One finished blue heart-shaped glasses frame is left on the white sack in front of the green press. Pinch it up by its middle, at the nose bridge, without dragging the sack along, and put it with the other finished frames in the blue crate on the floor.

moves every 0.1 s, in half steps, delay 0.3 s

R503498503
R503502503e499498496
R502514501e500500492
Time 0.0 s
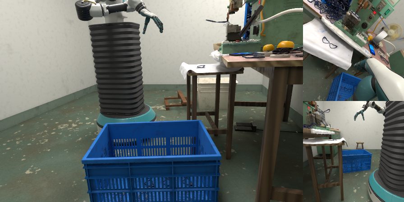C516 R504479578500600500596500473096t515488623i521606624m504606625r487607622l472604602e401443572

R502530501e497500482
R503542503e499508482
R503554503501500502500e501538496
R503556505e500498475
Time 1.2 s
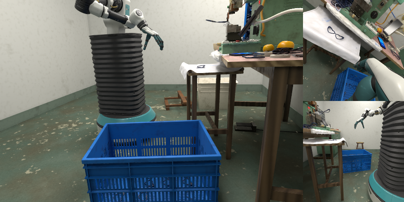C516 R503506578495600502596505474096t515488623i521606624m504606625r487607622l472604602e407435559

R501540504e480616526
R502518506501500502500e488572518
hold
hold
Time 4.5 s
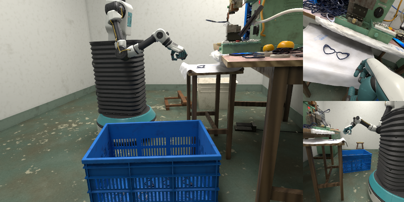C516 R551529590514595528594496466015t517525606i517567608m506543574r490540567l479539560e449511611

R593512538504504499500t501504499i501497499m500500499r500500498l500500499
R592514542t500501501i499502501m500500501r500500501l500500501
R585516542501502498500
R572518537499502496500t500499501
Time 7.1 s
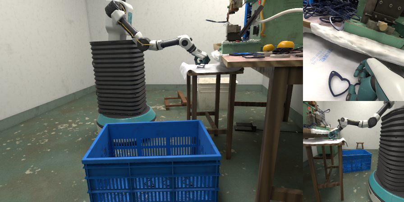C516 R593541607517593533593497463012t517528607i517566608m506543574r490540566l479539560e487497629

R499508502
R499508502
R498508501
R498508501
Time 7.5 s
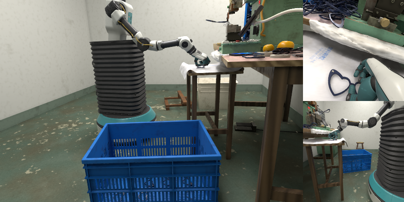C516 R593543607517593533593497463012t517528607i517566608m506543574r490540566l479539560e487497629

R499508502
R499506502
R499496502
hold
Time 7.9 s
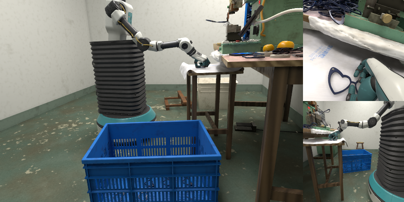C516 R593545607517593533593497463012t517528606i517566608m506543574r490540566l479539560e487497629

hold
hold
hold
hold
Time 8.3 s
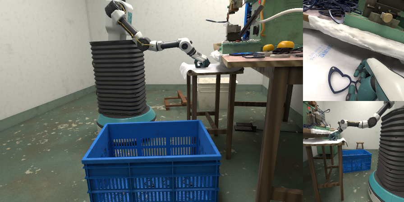C516 R593546607517593533593497463012t518528606i517566608m506543574r490540566l479539560e488497629

R499496502
hold
hold
hold
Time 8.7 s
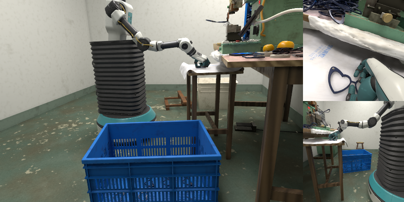C516 R593546607517593533593497463012t518528606i517566608m506543574r490540566l479539560e488497629

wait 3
Rt499499500
Rt500505500i501495500
Ri500495500
Ri500495500
Ri500495500
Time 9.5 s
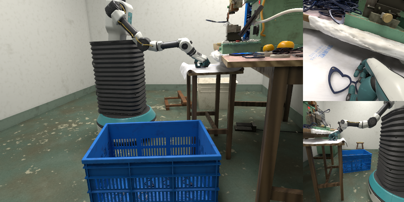C516 R593545607517593533593497463012t517528606i518566608m506543574r490540566l479539560e487497629

Rt500501500i501495500
Rt500502500i501495500
Rt500503500i501495500
Rt500503500i500495500
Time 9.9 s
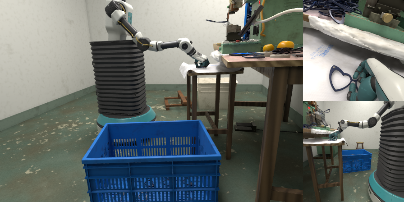C516 R593546607517593533593497463003t518533606i518559608m506543574r490540566l479539560e487497629

Rt500503500i500495500
Rt500504500i500500499
Ri500501500
Rt500504500
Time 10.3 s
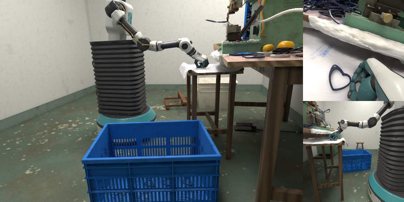C516 R593545607517593533593497463000t518536607i519554608m506543574r490540566l479539560e487497629

Rt500504500
Rt500501498i500497498r500500499
Rt500502497i501494496m500500497r500500497l500500497
Rl501500497
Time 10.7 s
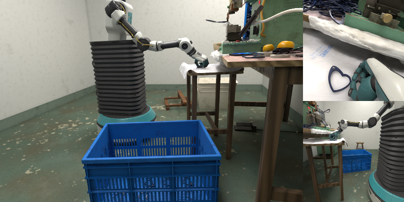C516 R593545607517593533593497463000t518539607i519555609m506543574r490540566l479539560e487497629

Rt500504498i501495498m500500497r500500497
Ri501496498m500500497r500500497l501501498
Rt500503499i500497498m500500497r500500497l500500498
Ri500498498m500500497r500501498l500500498
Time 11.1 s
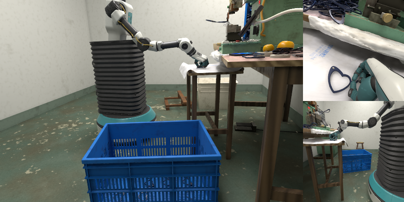C516 R593546607517593533593497463000t518538606i519554608m507544571r490540563l479539557e487497629

Rl500501499
R499494502
R498486501
R495476497
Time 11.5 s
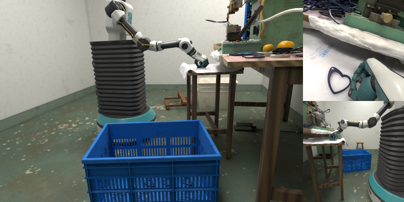C516 R593545607517593533593497463000t517538606i519554608m507544568r490541560l479540555e487497629

R491464490
R485452481
R473440470
R460434457
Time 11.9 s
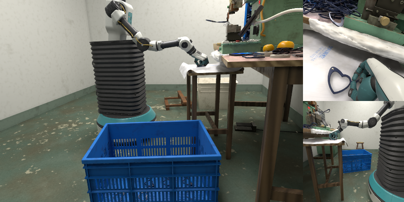C516 R592543606517593533593497463000t517538606i519554608m507544567r490541560l479541554e487497629

R449438447498504499500
R441444441493508498500
R440458445488516495500i501496498m500500501
R441466447483526490500m500501500
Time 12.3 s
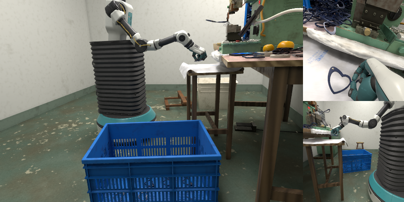C516 R586530598517593533593496462000t517538606i519554608m507544567r490541560l479541554e484499625

R439476448480530489500t501503499r499501499l500500499
R436478444480530489500t501504498m500500498r499501498
R430484440480530489500m500500498l500500498
R426490439480532489500r500501498
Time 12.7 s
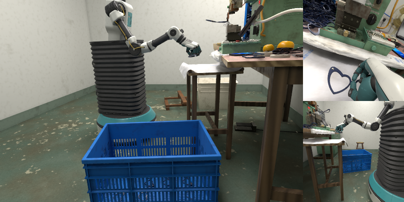C516 R574523586526594520586487450000t517538606i519554608m507544567r490541560l479541554e473505621

R421496436482532488500
R418500432483532490500
R418506431485532491500
R418510432487530491500
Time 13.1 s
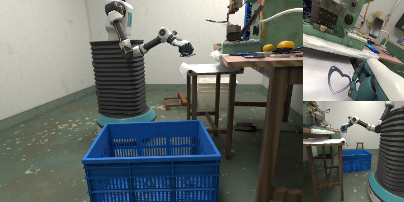C516 R559520572537593500571472435000t518538606i519554608m507544565r490542558l478541552e458511619

R418516432488530493500
R419520434489528497500
R419526434491526498500
R417530435492526500500
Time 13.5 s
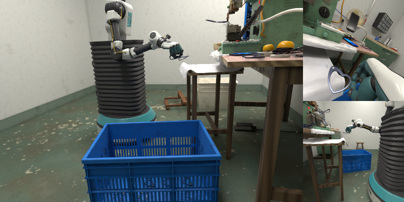C516 R542522556541589482553461424000t518538606i519554608m507544565r490542558l478541552e440513612

R420532438493526504500t500503499i500497499
R420536440493524506500m500500501r500499501l500500501
R422540440494522510500r500499502
R422542440495522512500m500500502l501500502
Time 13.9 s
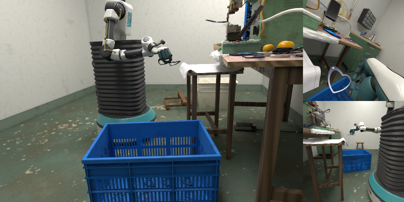C516 R525528541537588469537456418000t518538606i519554608m507544565r490542558l478541552e423509603

R425544443496522516500
R424550446496520518500
R426554447497520521500t501503498
R427556449500518525500
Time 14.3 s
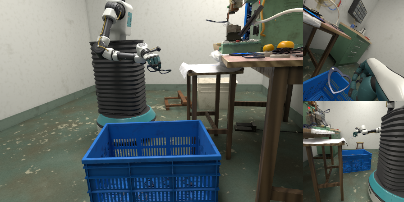C516 R508538528525588461527455415000t517538607i519554608m507544567r490542559l479541554e414503595

R429558450501516529500t501504498i501497498
R432560452500516531500m500500499r500500499l500500499
R437562457501514535500i501496498
R440560462503510536500t501505498m500500498r500501498l500500499
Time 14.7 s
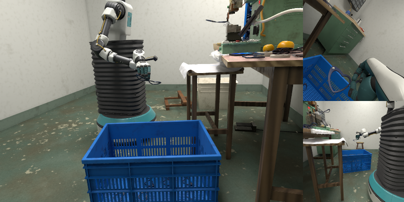C516 R491550516505591458522458412000t518538607i519554608m507544567r490542560l479541554e412501593

R450554468503508534500
R458546474504506530500l500500499
R470532481504506522500i500496497m500500499
R478522487502504516500
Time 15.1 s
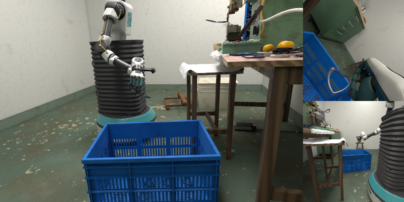C516 R477564507479589460524466409000t518538607i519554608m507544566r490542558l478541553e418502592

R488510495500502508500t500504498
Rt500503498i500497498m500500501r500500501l501500501
Rm500500502
Ri500498499r500499502l500500502
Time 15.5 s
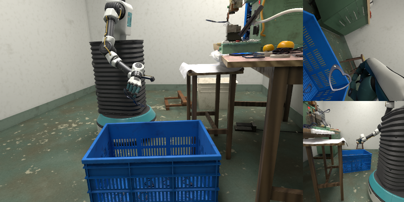C516 R471571503464586464525471408000t518538607i519554608m507544565r490542558l478541552e426504593

Rm500500502
hold
hold
hold
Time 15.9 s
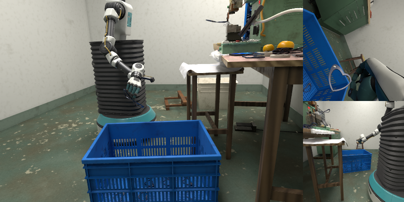C516 R470571503463586463525471408000t518538607i519554608m507544566r490542559l478541554e427504593

hold
R499498502
R499506502e501510498
R499520502501500502500e501524498
R496534501e497538495
R498542501e497544495
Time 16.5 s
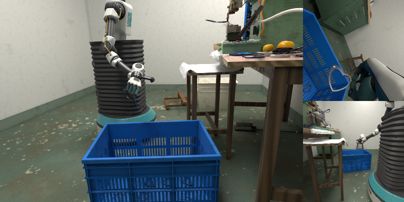C516 R470571503463586463525471408000t518538607i519554608m507544567r490541560l478541554e427504593

R497552503e501550496
R499550502e503550497
R499544502e498546494
R498538501500500500500e496544493
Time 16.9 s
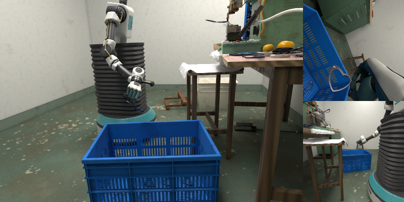C516 R470579503462585464526472408000t518538607i519554608m507544567r490541560l478541554e426511592

R498536501e494544491
R498536501e494544491
R499538502e496546493
R499536502e496542491
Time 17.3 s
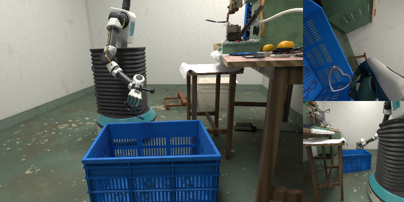C516 R469590503462585464526472407000t518538607i519554608m507544567r490541560l478541554e426521591

R501536502e496542491
R500536500e496544491
R498538501e495542489
R498534501e495540489
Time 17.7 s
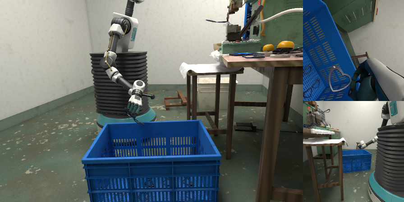C516 R469599503462585464526472408000t518538607i519554608m507544567r490541560l478541554e424530590

R501532502e495538489
R501532502e497538488
R501534502e497538488
R502532499e496536486
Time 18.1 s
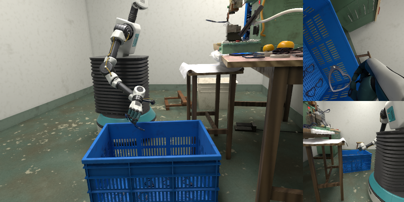C516 R469608503462585464526472408000t518538607i519554608m507544567r490541560l478541554e422539588

R502526499e494532483
R502520499e490526478
R502508499499500498500e493516481
R504498501
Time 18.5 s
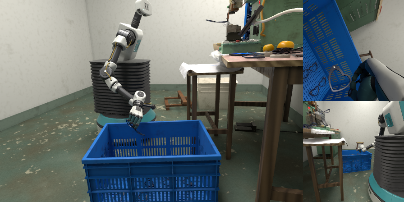C516 R470616503462585464526472408000t518538607i519554608m507544567r490541560l478541554e421546585

hold
hold
R496500501
hold
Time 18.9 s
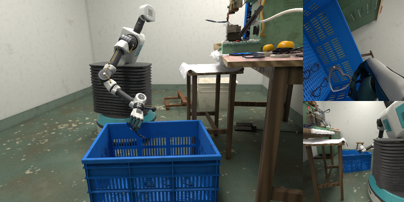C516 R471618503463586463526471408000t518538607i519554608m507544567r490541560l478541554e419549581

R499502502504500499500
R499514504514502498500
R499528504524504498500
R499538504531504494500
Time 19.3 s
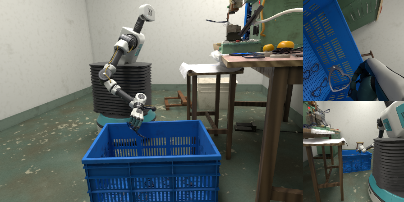C516 R471618503463586464526472408000t518538607i519554608m507544567r490541560l478541554e419549581

R498542507535504491500
R498544509536502488500
R498544507535502485500t501504497
R498546507534502481500i501497499
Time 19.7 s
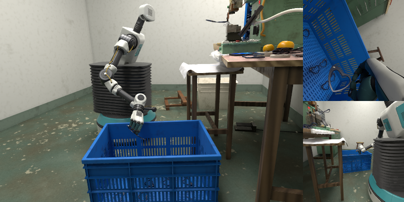C516 R470625504464591478523486404000t518538607i519554608m507544567r490541560l478541554e421549580

R496546507532502479500t501505497i501496498m500500499r500500499l501500499
R494550510531502475500m500500498r500501498
R494552510528502474500l500500498
R495554512525504471500
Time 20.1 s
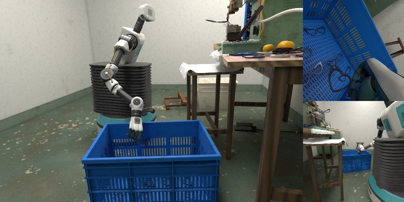C516 R471635506474597503521509403000t518538606i519554608m507544567r490541560l478541554e424548578

R495552512523506469500t500504498m500500499
R495552512519506470500
R497548511513506472500
R497536511509506479500
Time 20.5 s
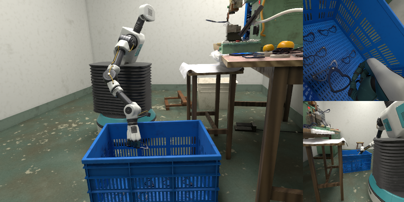C516 R471647509493597524523525406000t518538606i519554609m507544565r490542558l478541553e429550577

R496522507505506486500
R497514505504504491500
R501510510502502491500t500502499i500497498e582492481
Rt500503499m500500502r500500501l501500501e547494490
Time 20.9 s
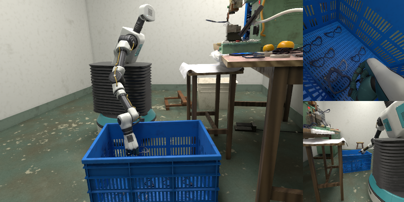C516 R470658511513593535524531408000t518538606i519554609m507544565r490542558l478541552e440553576

R498496509r500499501
Rr500499502l501500502
Rm499500501
hold
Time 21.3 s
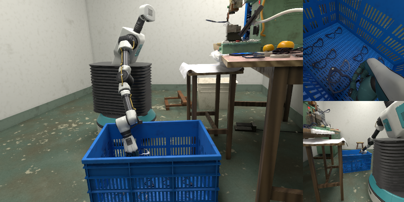C516 R471662512520591536524531408000t517538606i519554608m507544565r490542558l478541553e454552573

hold
R497490503
hold
hold
hold
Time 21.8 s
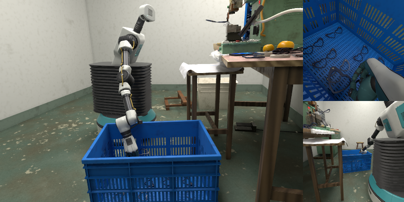C516 R471661512519591536524531408000t517538607i519554608m506544567r490541560l479541554e454552573

Rt500502499i500498499
Rt500501500i500499500
Rt500498500i500502500
Rt500496500i499504500
Rt500492500i499509500m500500501r500500501l500500501
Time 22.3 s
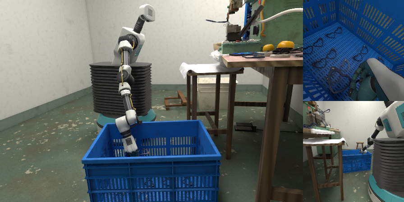C516 R470661512519591536524531408000t517538607i519554608m506544567r490541560l479541554e454552573

Ri499508500m500499503r500500502l500500502
Rm500498504
Rm500499504r500500502l500500502
Rr500500502
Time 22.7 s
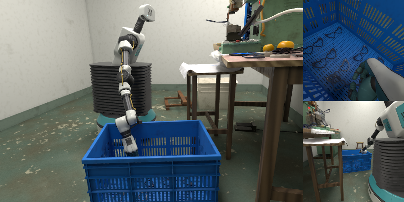C516 R470661512519591536524531408002t517534607i518559608m506544567r490541560l479540555e454552573

Rm500501502l500500502
Ri500500499m500501502r500500502
Rl500499501
Rr500499501
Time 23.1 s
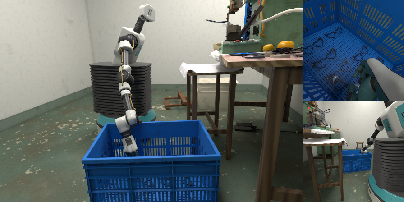C516 R470661512519591536524531408008t517530607i518564608m506542572r490541563l478540557e454552573

Rr500499501l500499501
hold
hold
Rl501500500
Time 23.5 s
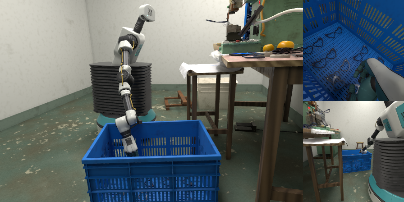C516 R470661512519591536524531408009t517530607i518564608m506543574r490541565l478540559e454552573

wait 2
R488476487501500504500t499490500i499509500e473498499
R477456467503500510500t497484506i497520509e459490492
R470442458500500515500t499480514i497528517e446484489
R475436459500500516500t499473516i499531513
R474428457499502519500t500474509
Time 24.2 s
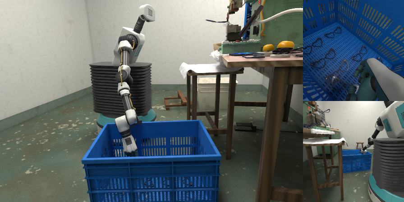C516 R469659509517591537524532408017t517524607i517570608m506543574r490540566l479539559e452552573

R480416454494504524500t500484501i501508499
R486404456489504528500t500493499
R501396463481504530500
R518394475476504527500
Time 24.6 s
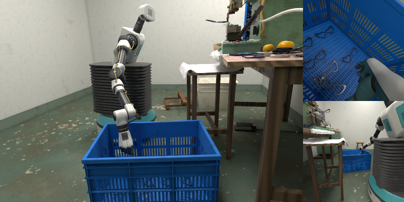C516 R463646500505593537519535408067t515492624i515605624m506543574r490540566l479539559e441547570

R537400492471502522500
R551406507467500515500t500499500
R565412526465498507500
R571420543467496498500
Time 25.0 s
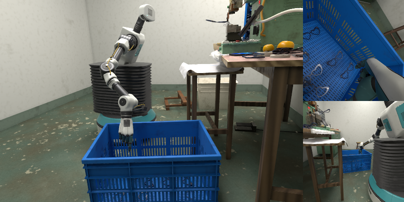C516 R464626492486596522510524403071t515488623i515605623m506543574r490540566l479539559e427536565

R573432559471494491500
R568444563476494488500
R552458555484494486500
R533472541491496488500
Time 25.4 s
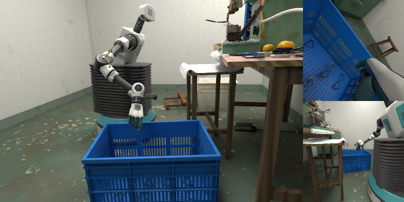C516 R478609497482598497512499401072t515487623i515605623m506543574r490540566l479539559e421523561

R516484521
R504492507499500498500
hold
R496494501
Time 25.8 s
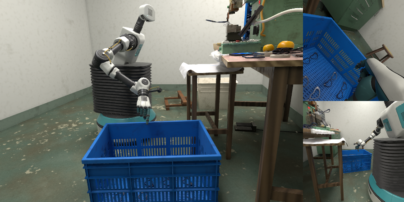C516 R488602507491598485515487402072t515488623i515605623m506543574r490540566l479539559e420517559

hold
hold
hold
hold
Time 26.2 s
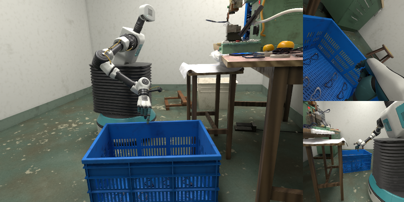C516 R488602507491598485515487402072t515488623i515605623m506543574r490540566l479539559e420517559

R496496499
hold
hold
hold
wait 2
